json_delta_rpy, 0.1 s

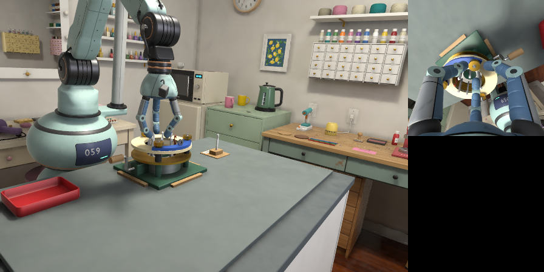R 499 -61 152, 0 1 -100, -91 -42 -1, 34, tips 0 -25 147, 22 13 146, -22 12 146. Base. Camera 1036 -553 334, -59 76 -25, 78 63 7

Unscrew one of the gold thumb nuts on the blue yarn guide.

{"arm": {"position": {"x": 0.1, "y": 2.1, "z": -4.1}}}
